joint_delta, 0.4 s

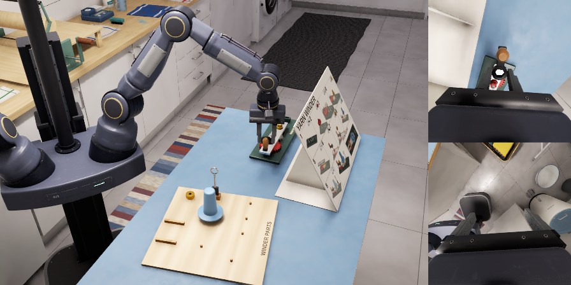R joints 14 3 -4 79 -19 91 -19, 375 -424 1169, 0 0 -100, 0 -100 0, 110. L joints 44 21 -12 82 -8 61 -84, 321 603 961, 0 0 -100, -55 -84 0, 34. Torso joints 519. Base. Camera 1341 -19 1768, -76 32 -57, 41 91 -4

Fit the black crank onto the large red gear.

R500501500500500500500500 L599516519461520504263491 B500500500
